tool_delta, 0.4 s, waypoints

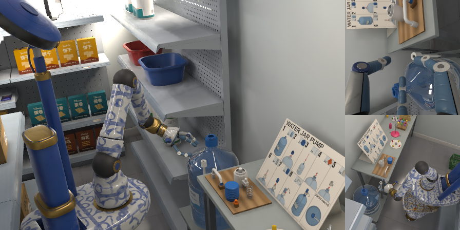R 12 906 1638, 84 49 -23, -39 84 39, 57, tips 0 -37 147, 32 18 147, -32 18 146. Camera 1001, -4 41 91, 100 9 0

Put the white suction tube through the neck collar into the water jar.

R523523511499475456499t500500499i500500500m500500500
